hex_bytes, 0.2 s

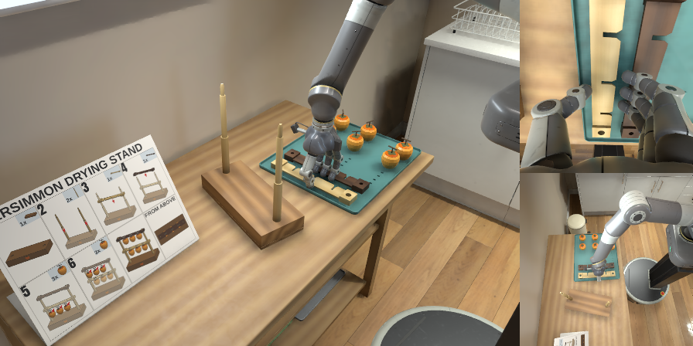R 182 789 1081, 0 100 1, 65 -1 76, 49, tips 0 -38 176, 30 34 178, 0 35 178, -30 34 178. Camera 1622, 0 58 81, 100 -1 0

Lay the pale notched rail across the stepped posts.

7FE8577FE800800800AC8800800800800800800800800800800800800
